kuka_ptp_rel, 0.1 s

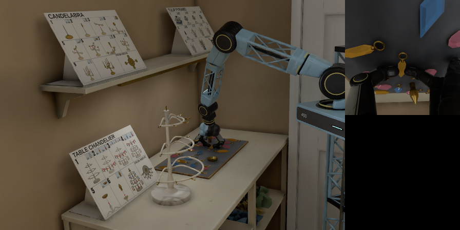R joints 43 64 -24 96 10 15 -20, 344 -673 15, -18 -29 -94, 74 -67 7, 10, tips 0 -20 157, 30 119 162, 0 14 160, -30 114 166. Torso joints 651. Base. Camera 1190 1318 788, -29 -92 -26, -95 31 -5

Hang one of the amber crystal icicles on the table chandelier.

PTP_REL {A1 -0.08, A2 -0.52, A3 -0.10, A4 0.33, A5 -0.09, A6 0.16, A7 -0.06}
GRIP(0.0)
